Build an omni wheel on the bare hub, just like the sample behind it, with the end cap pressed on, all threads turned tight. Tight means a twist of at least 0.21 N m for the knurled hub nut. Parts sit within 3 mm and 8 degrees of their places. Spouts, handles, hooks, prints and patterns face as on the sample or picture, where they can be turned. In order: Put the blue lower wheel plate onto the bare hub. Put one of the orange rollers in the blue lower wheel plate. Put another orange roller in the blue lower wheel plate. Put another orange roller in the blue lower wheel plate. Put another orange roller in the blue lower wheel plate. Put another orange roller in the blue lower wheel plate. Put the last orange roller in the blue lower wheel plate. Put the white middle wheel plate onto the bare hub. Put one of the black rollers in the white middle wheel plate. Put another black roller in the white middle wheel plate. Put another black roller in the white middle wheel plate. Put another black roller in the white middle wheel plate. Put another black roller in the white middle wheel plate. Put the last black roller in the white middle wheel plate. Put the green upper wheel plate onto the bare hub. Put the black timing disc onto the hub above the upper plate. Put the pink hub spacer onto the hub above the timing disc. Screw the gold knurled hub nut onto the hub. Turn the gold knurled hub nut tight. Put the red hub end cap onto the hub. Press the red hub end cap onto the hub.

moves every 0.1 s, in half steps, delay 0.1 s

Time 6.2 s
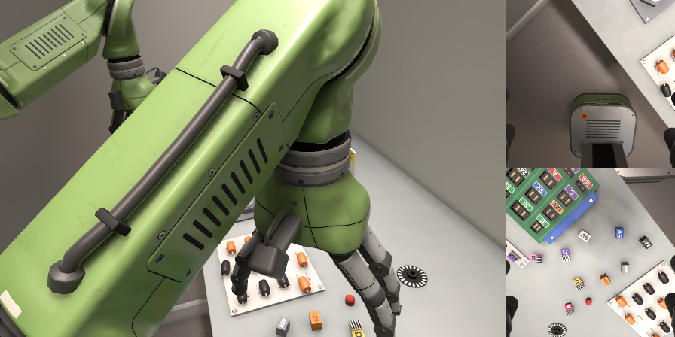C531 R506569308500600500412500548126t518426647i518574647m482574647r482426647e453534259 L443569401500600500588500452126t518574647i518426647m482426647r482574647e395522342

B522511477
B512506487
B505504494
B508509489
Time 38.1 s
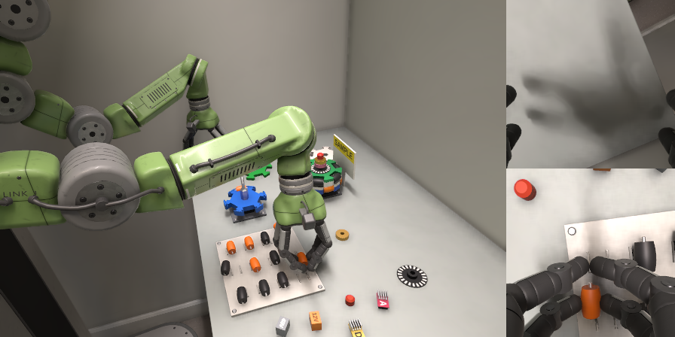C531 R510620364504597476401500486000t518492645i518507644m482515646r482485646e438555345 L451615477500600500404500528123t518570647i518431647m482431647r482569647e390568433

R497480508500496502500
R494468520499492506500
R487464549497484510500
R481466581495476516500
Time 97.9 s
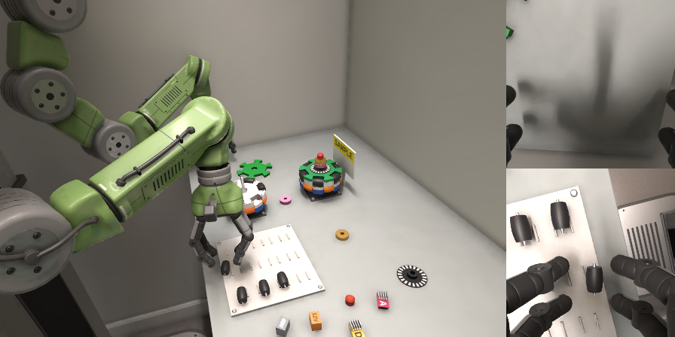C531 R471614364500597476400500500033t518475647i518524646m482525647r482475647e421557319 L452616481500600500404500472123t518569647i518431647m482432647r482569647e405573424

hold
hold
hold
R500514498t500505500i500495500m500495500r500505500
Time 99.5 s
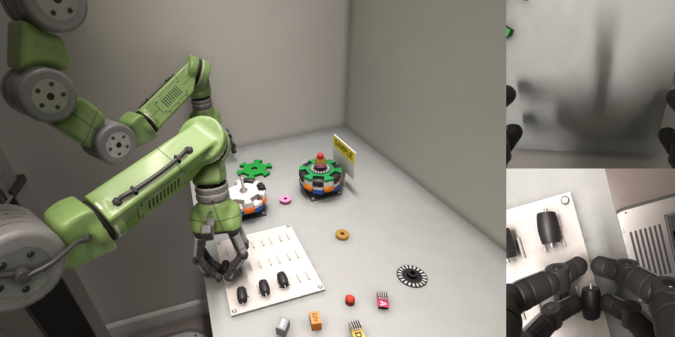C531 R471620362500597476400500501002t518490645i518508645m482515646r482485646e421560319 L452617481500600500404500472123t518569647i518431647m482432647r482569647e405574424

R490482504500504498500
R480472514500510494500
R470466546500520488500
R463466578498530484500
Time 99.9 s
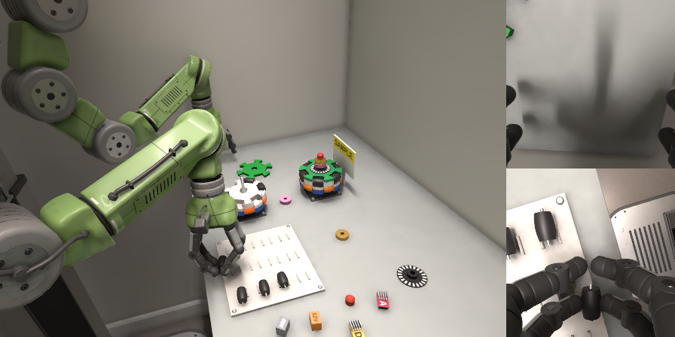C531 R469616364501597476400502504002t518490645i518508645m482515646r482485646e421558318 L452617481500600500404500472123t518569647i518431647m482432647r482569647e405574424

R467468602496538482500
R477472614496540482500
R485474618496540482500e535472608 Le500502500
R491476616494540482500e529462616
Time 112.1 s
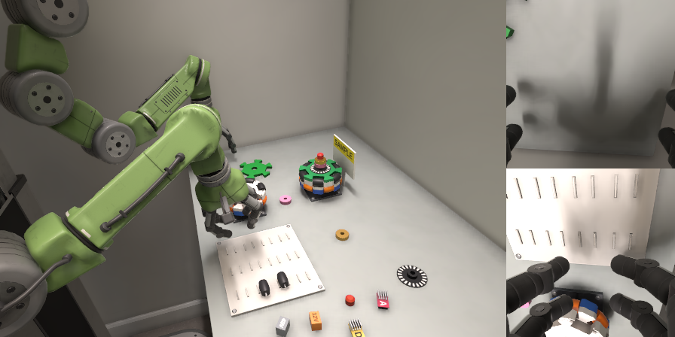C531 R479608380511596528404517480033t518476646i518525647m482524646r482476646e415566315 L452617481500600500404500472123t518569647i518431647m482432647r482569647e405573424

R543522404494502518500e508502530
R539522412494502518500
R529522436494502512500
R518520460496502508500
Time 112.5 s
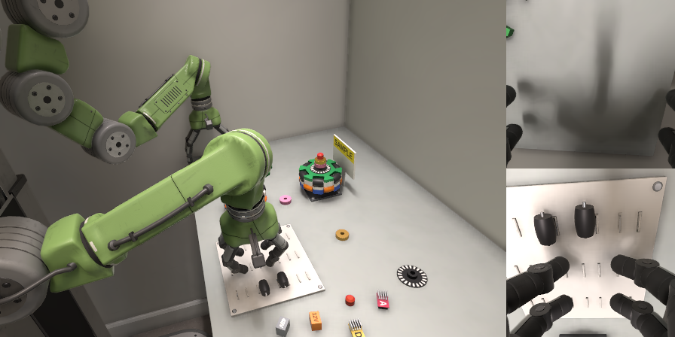C531 R487614360497597525402502481033t518476646i518525647m482524646r482476646e417566321 L452617481500600500404500472123t518569647i518431647m482432647r482569647e405573424

R508510480
hold
hold
hold
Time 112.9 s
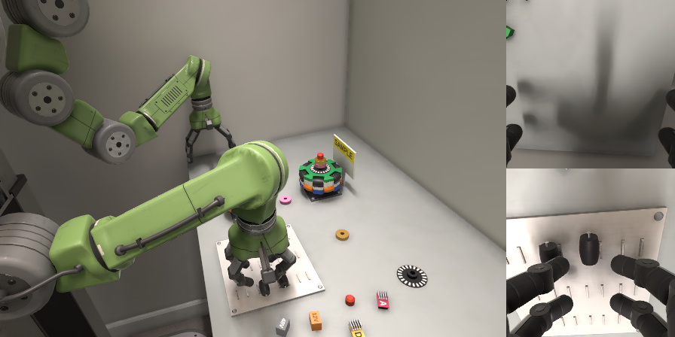C531 R489615357496597524402500481033t518476646i518525647m482524646r482476646e418566322 L452617481500600500404500472123t518569647i518431647m482432647r482569647e405573424

R500514498t500505500i500495500m500495500r500504500
R502528498t500511500i500489500m500489500r500510500
R502524498t500511500i500488500m500488500r500511500
R500512498t500501500i500497500m500497500r500502500
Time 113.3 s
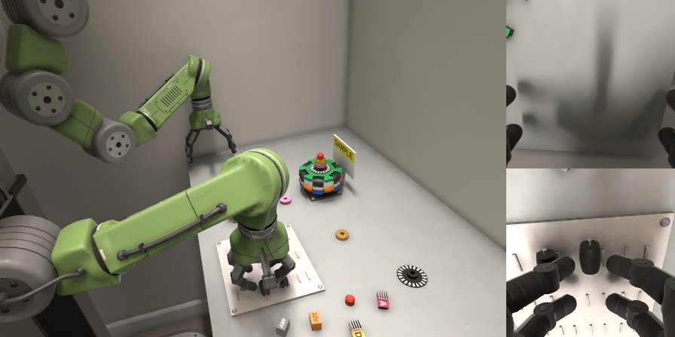C531 R489619357496597524402500481016t518485646i518517647m482516647r482483646e418568322 L452617481500600500404500472123t518569647i518431647m482432647r482569647e405573424

R498504498t500504499i500493498m500493498r500506498
Ri500493497r500505498
Rt500505499m500494498
hold
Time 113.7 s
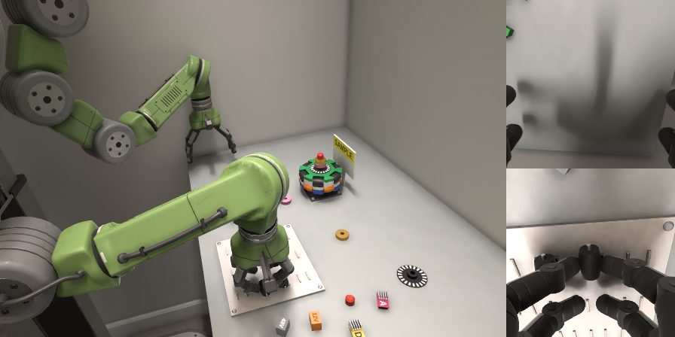C531 R489620357496597524402500481014t518485646i518515646m482511645r482488645e418568322 L452617481500600500404500472123t518569647i518431647m482432647r482569647e405573424

Rt500505498r500502500
hold
R498500500
hold
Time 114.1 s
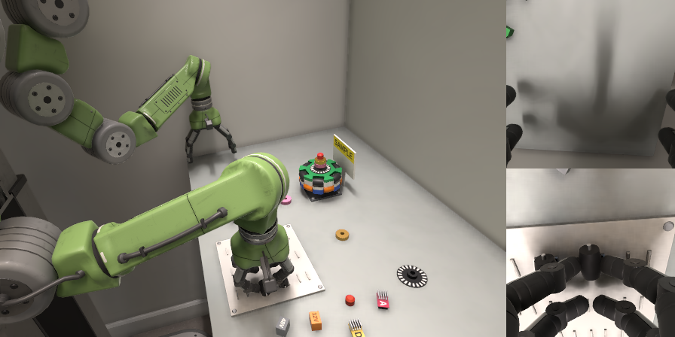C531 R489620357496597524402500481014t518485646i518515646m482509644r482490645e418568322 L452617481500600500404500472123t518569647i518431647m482432647r482569647e405573424

hold
hold
R498496500
R500492500
R500478508498506502500
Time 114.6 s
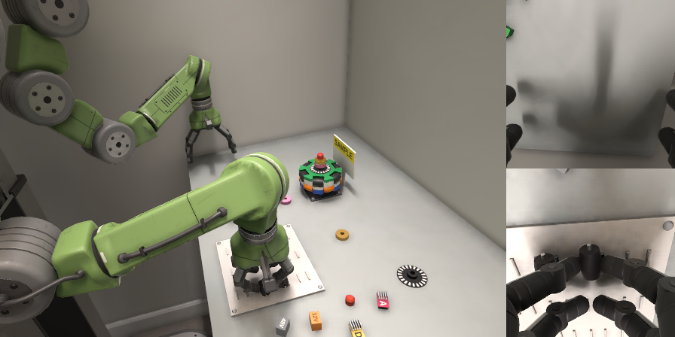C531 R489619357496597524402500481014t518486646i518515646m482509644r482491645e418568322 L452617481500600500404500472123t518569647i518431647m482432647r482569647e405573424

R500466520498514506500
R502462546500528512500
R505466570500542518500
R507470582500546520500
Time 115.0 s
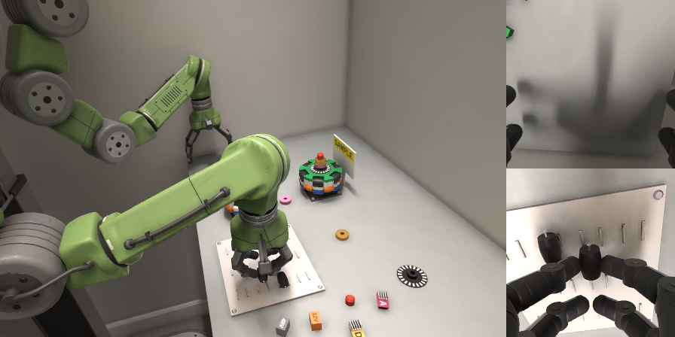C531 R489614362494597524400495493014t518486646i518515646m482509644r482491645e422567322 L452617481500600500404500472123t518569647i518431647m482432647r482569647e405573424

R507474584504546520500
R507476584506546518500
R505478584506546518500
R505480584508548518500
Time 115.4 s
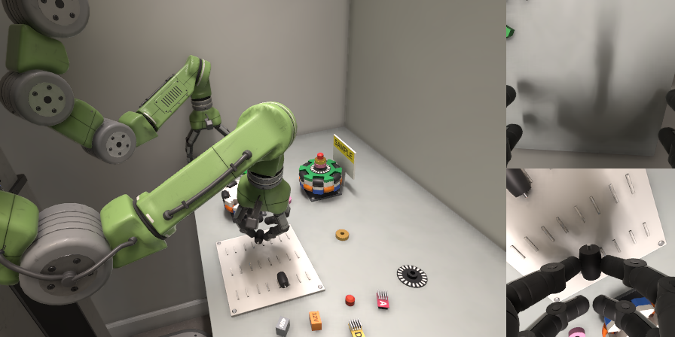C531 R491608381489595528406481527014t518486646i518515646m482509644r482491645e432568328 L452617481500600500404500472123t518569647i518431647m482432647r482569647e405573424

R505484584512548518500
R505488584514546516500
R503494580512544514500
R501504562510534510500
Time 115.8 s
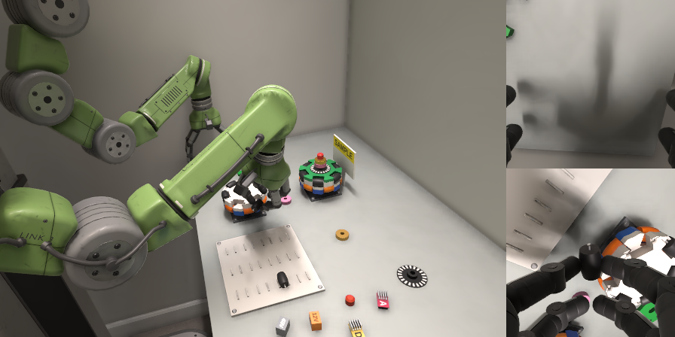C531 R492604403488591540427465559014t518486646i518515646m482509644r482491645e440571335 L452617481500600500404500472123t518569647i518431647m482432647r482569647e405573424

R498514538508522504500
R498512516506510502500
hold
hold
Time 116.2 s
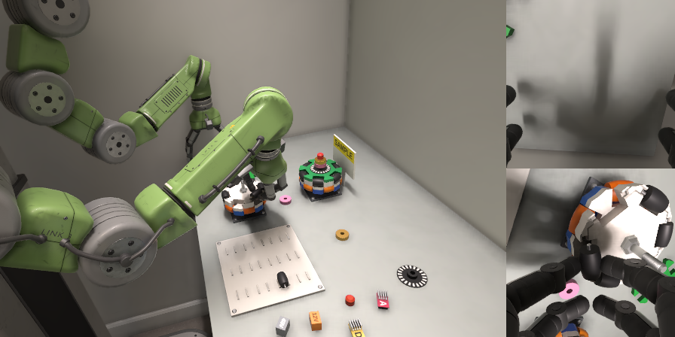C531 R492606410490589545437460567014t518486646i518515646m482509644r482491645e440573336 L452617482500600500404500472123t518569647i518431647m482432647r482569647e405573424

hold
hold
hold
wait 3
R498502496500504500500
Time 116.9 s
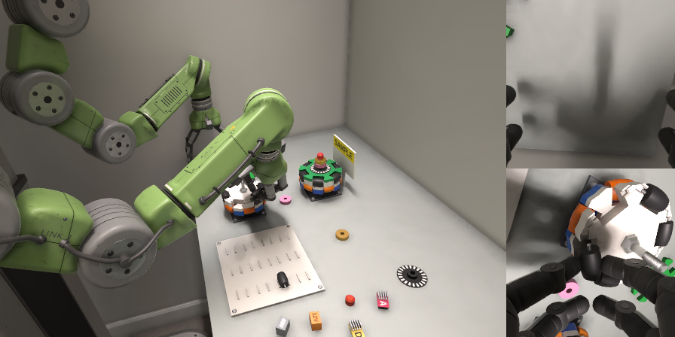C531 R492606410490589545437459566014t518486646i518515646m482509644r482491645e440573336 L452617481500600500404500472123t518569647i518431647m482432647r482569647e405573424

R496508496500508500500
R496510498
R498510498
hold
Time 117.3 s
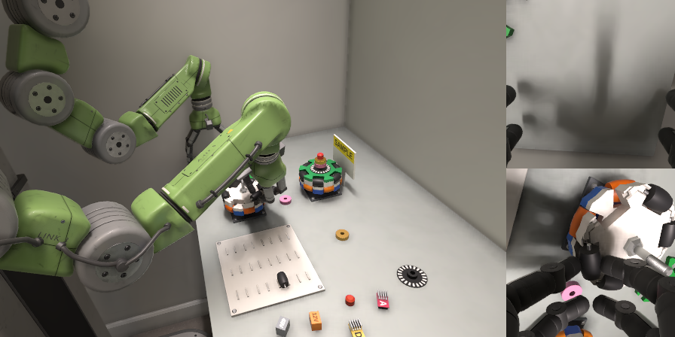C531 R492608410492589545440459569014t518486646i518515646m482509644r482491645e439574335 L452617481500600500404500472123t518569647i518431647m482432647r482569647e405573424

hold
hold
R498500498t500503499i500495499
R498502498t500501500i500498500
Rt500499500i500501500m500501500r500499500
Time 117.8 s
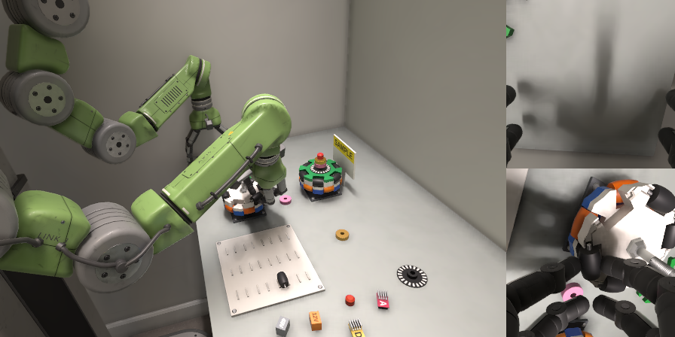C531 R492609410492589545440459569014t518485646i518515646m482509644r482491645e439574335 L452617481500600500404500472123t518569647i518431647m482432647r482569647e405573424

Rt500499500m500502500r500498500
R498496498t500498499i500502499m500503500r500497500
R500494494t500497500i500503500m500503500r500497500
R502484482496494500500t500494500i500506500m500508501r500492501
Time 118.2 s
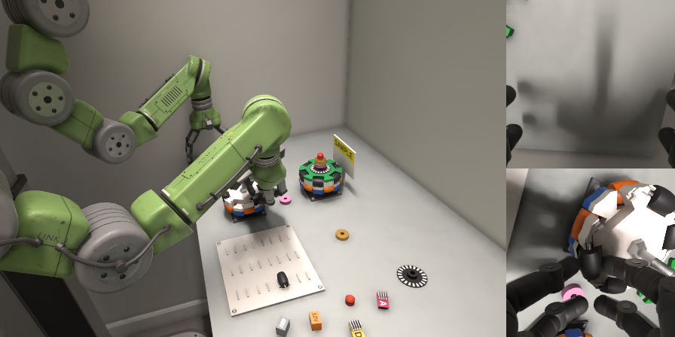C531 R492609410492589545440459569017t518484646i518517646m482511644r482489645e439574335 L452617481500600500404500472123t518569647i518431647m482432647r482569647e405573424

R504478468492486500500t500493500i500507500m500511501r500489501
R508484450484472500500m500510501r500490501
R509492434478460500500t500497500i500503500m500507501r500493501e522462508 Le500502500
R509498428476456498500m500504501r500496501
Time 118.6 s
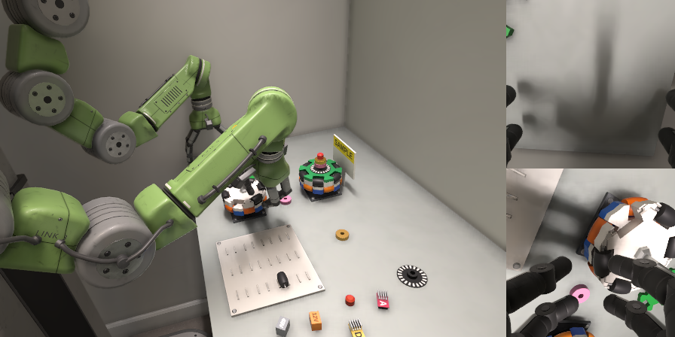C531 R493606403487592538432464564030t518477646i518523646m482520645r482480646e441571336 L452617481500600500404500472123t518569647i518431647m482432647r482569647e405573424

R509502426476456498500
R507506426476456496500
R507506426476456492500
R507510424474456490500
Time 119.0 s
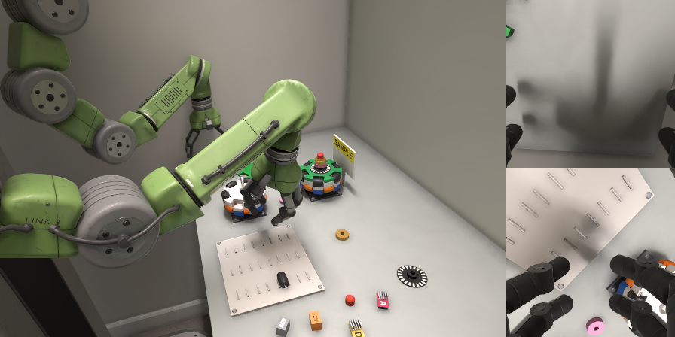C531 R495607385480597514412476541032t518476646i518524646m482524646r482476646e444561335 L452617481500600500404500472123t518569647i518431647m482432647r482569647e405573424

R507512424476454490500m500501500
R507514426476454488500
R507516426478456486500
R505518426480456484500
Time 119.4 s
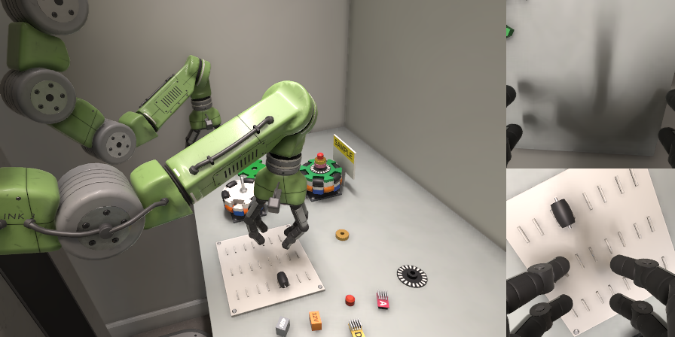C531 R497609370486599494402487516032t518476646i518524646m482524646r482476646e441557334 L452617481500600500404500472123t518569647i518431647m482432647r482569647e405573424

R505518430480456484500
R503520444484464486500
R502520462490474488500
R500512480494486492500
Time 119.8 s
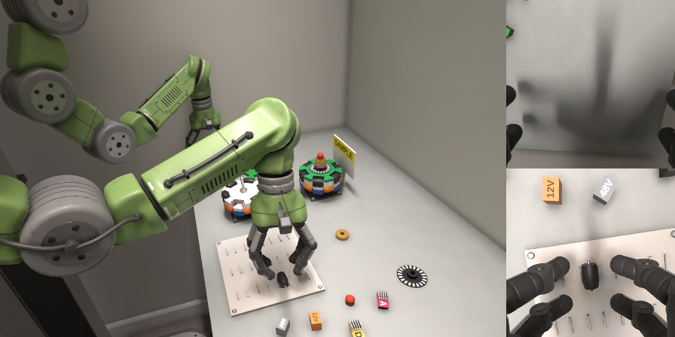C531 R499614354502597478401498484032t518476646i518524646m482525646r482476646e431560328 L452617481500600500404500472123t518569647i518431647m482432647r482569647e405573424

hold
hold
R500516498500500500500t500502500i500498500m500498500r500502500
R500528498t500508500i500492500m500492500r500508500
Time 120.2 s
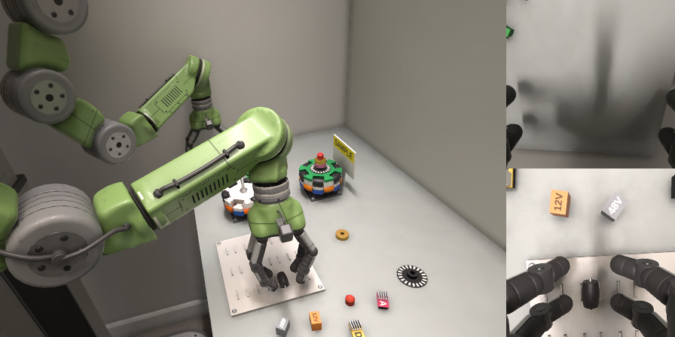C531 R499615353505597476402500480032t518476646i518524646m482525646r482476646e430560327 L452617481500600500404500472123t518569647i518431647m482432647r482569647e405573424

R498524498t500511500i500489500m500489500r500512500
R498512498t500510500i500489500m500489500
Rt500503499i500495498m500495498r500505498
Rt500503499i500495498m500494498r500506498
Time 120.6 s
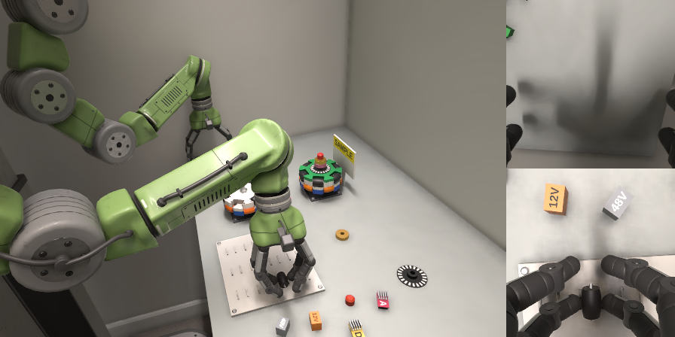C531 R499620353505597476402500480011t518487646i518514646m482516647r482485647e430562327 L452617481500600500404500472123t518569647i518431647m482432647r482569647e405573424

Rr500506497
Rm500494498r500506498
hold
hold
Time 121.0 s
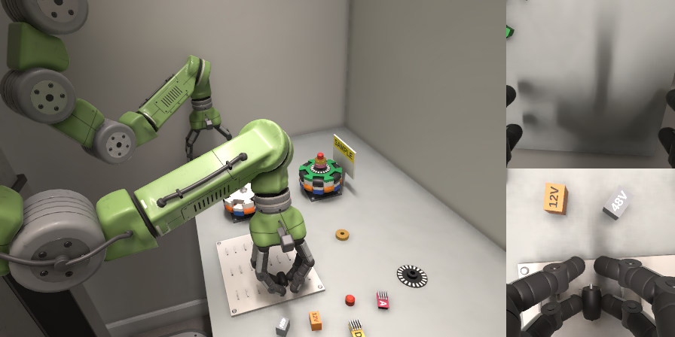C531 R499620353505597476402500480006t518489645i518510645m482515646r482486646e430562327 L452617481500600500404500472123t518569647i518431647m482432647r482569647e405573424

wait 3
R500496500
R498490500500498500500
R494478508500492498500
R486466520502484494500
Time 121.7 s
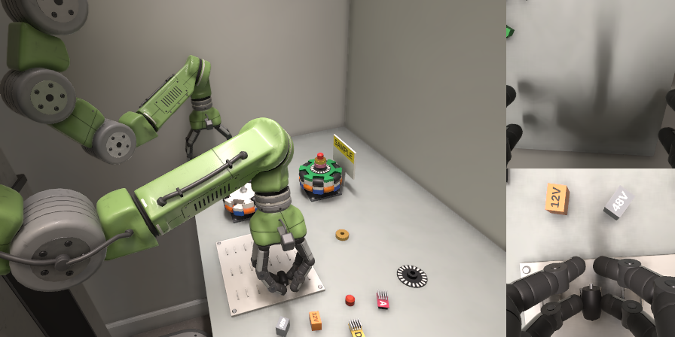C531 R499618353506597476402500478006t518489645i518510644m482515646r482486646e430561327 L452617481500600500404500472123t518569647i518431647m482432647r482569647e405573424

R474462542504470488500
R467466564506456484500
R463472574508452484500
R461476576512450484500
